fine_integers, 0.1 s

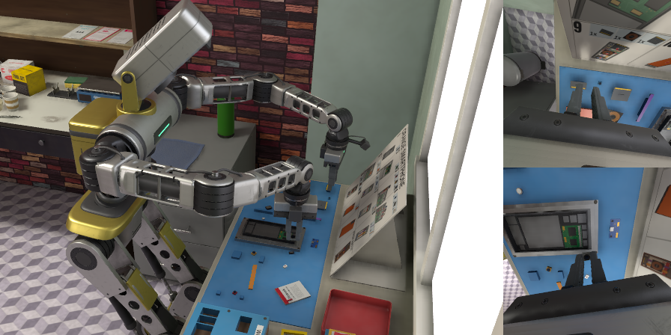R 484 -29 51, 0 0 -100, 98 19 0, 14. L 551 271 55, 0 0 -100, -8 -100 0, 17. Base. Camera 658 -1200 994, -21 82 -53, 97 26 2
48440,-2929,5052,-20004,-24223,43,1363,55072,27064,5508,31378,-1292,17,1743,0,0,0

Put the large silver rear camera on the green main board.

47010,1791,4611,-21437,-22956,32,1200,55067,27059,5518,31375,-1293,21,1743,-15,0,-2
